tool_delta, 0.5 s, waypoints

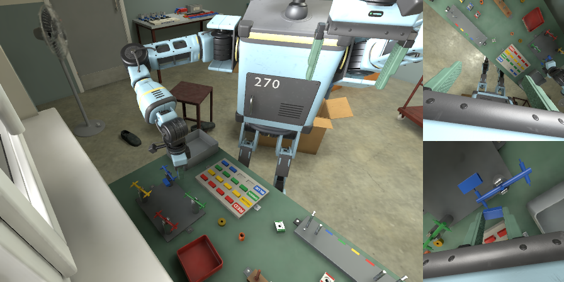R -119 657 598, 0 100 1, -32 0 95, 33. L 246 171 393, 0 100 1, -96 0 29, 110. Base. Camera 1509, 0 64 77, 100 -1 0

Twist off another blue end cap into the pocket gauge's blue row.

R474499474500500491491 L500500500 B500500500
